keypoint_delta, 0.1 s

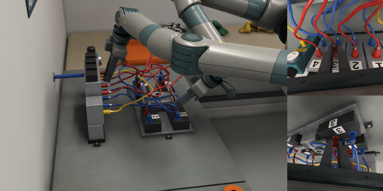R 122 659 1129, -57 75 34, -49 2 -87, 13. L -139 591 1221, -33 93 15, 14 21 -97, 13. Base. Camera 1583, 0 48 88, 100 0 0

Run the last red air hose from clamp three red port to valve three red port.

R498512500498503488510503510 L488501498493495512496501486 B500500500
